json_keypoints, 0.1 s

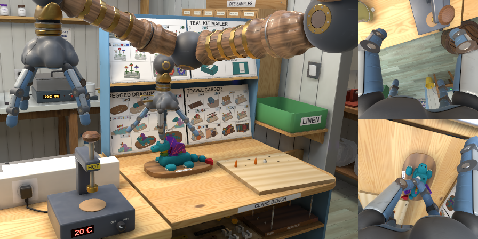R 781 -176 1029, 0 0 -100, 45 -89 0, 0, tips 0 -8 179, 136 0 166, 0 7 179, -139 0 164. L 675 449 1258, 0 0 -100, 0 -100 0, 195, tips 0 110 179, 110 0 179, 0 -110 179, -110 0 179. Base. Camera -66 1056 1490, 51 -82 -26, -84 -54 4
{"right": {"points": [780.9, -175.7, 1149.1, 776.4, -166.8, 1029.1, 785.5, -184.6, 1029.1], "thumb": [0.0, -7.6, 178.8], "index": [135.7, 0.0, 166.3], "middle": [0.2, 7.2, 179.2], "ring": [-138.7, 0.2, 163.9]}, "left": {"points": [675.2, 449.2, 1377.7, 675.0, 341.6, 1257.6, 675.1, 557.0, 1257.8], "thumb": [0.0, 109.8, 178.8], "index": [109.7, 0.0, 178.8], "middle": [0.0, -109.8, 178.8], "ring": [-109.8, 0.0, 178.8]}, "base": [0.0, 0.0, 0.000]}

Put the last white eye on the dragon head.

{"right": {"points": [780.9, -176.3, 1149.0, 776.2, -167.3, 1029.0, 785.3, -185.1, 1029.0], "thumb": [0.0, 1.6, 174.6], "index": [138.7, 0.0, 163.3], "middle": [0.2, -6.8, 171.2], "ring": [-139.9, 0.2, 162.7]}, "left": {"points": [675.5, 449.2, 1377.1, 675.3, 341.6, 1256.9, 675.4, 557.0, 1257.2]}, "base": [-0.1, 0.1, 0.000]}
